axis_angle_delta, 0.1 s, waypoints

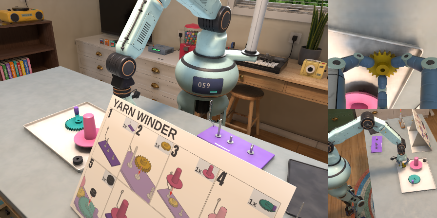R 476 -319 14, 1 0 -100, 78 62 0, 35, tips 0 -25 133, 22 13 133, -22 13 133. Base. Camera 1210 -110 515, -88 -8 -47, -11 99 4

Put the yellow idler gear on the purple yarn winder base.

position: 0.0 0.0 -0.1; rotation: 0.00 0.09 1.00 0.3; gripper: 2.5; thumb: 0.0 0.5 0.0; index: -0.6 -0.3 0.0; middle: 0.5 -0.3 0.0
base: 0.0 0.0 0.0
